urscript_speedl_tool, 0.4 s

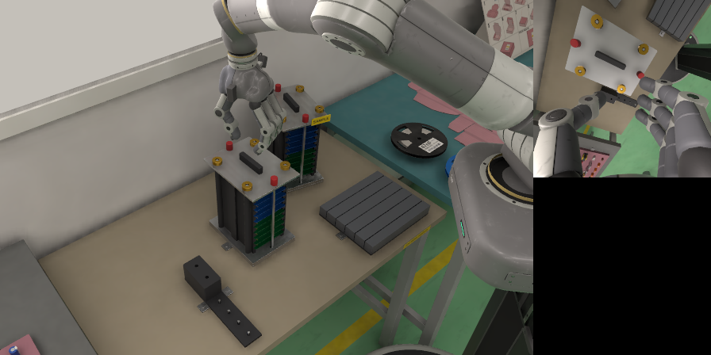R -28 688 931, 7 100 -4, 90 -7 -44, 50, tips 0 -38 176, 30 35 178, 0 35 178, -30 35 179. Base. Camera 1826, 1 66 75, 100 -1 0

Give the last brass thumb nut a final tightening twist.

halt
